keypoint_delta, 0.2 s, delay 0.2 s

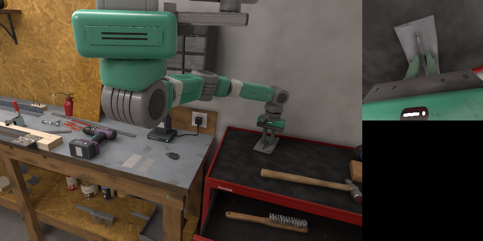R 408 509 903, 0 100 0, -84 0 55, 20. Base. Camera 585, 1 41 91, 100 -2 0

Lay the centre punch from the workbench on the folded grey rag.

R494442484522500486478500514 B500500500
